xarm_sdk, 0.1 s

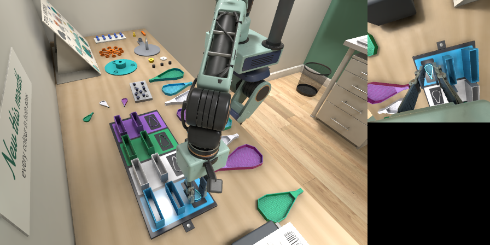R 486 507 32, 0 0 -100, 100 0 0, 24. Base. Camera 658 733 543, -35 -64 -68, -89 46 3
arm.set_servo_cartesian([485.8, 507.0, 32.2, 180.0, -0.2, 90.1])
arm.set_gripper_position(147)
base.move(0.0, 0.0, 0.0)

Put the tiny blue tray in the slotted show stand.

arm.set_servo_cartesian([485.9, 507.0, 31.2, 180.1, -0.2, 90.1])
arm.set_gripper_position(216)
base.move(-0.2, 0.0, 0.0)
